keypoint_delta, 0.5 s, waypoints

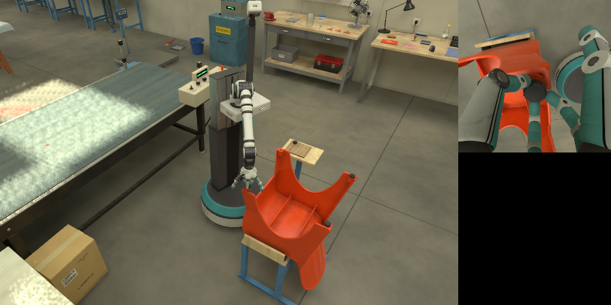R 114 1340 1371, 0 100 0, 14 0 99, 29, tips 0 -23 146, 90 -29 145, 14 19 146, -13 18 147, -88 -29 146. Base. Camera 1840, 0 62 78, 100 0 0

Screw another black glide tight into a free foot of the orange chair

R500510501502501514499501486t500511495i501500500m494494497r506492495l500500500 B500500500
